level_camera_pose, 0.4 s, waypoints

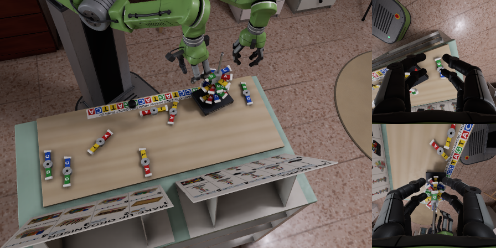R 74 822 662, 9 100 0, -54 5 84, 32, tips 18 -24 146, 18 24 146, -18 24 147, -18 -24 147. L 285 939 831, -2 100 -4, 99 1 -11, 32, tips 18 24 146, 18 -24 146, -18 -24 147, -18 24 147. Base. Camera 1063, 5 87 50, 100 -6 0
R518706415509600500446505584032t500500500i500500500m500500500r500500500 L571735458498600496599501489032t500500500i500500500m500500500r500500500 B500500500

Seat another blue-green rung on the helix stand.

R497702402507600500460503592032m500499500 L574750445501600496599500516032t500499500
